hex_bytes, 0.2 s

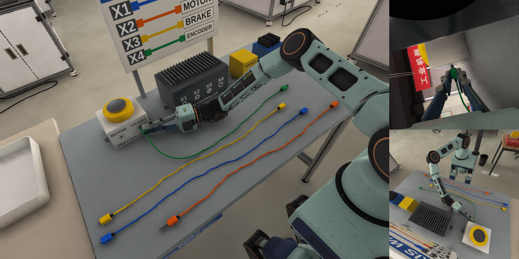R -234 600 526, -96 2 -27, 2 100 1, 17. Base. Camera 651, -7 76 65, 100 9 0

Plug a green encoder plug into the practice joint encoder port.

83A800819800800800FF5800800800
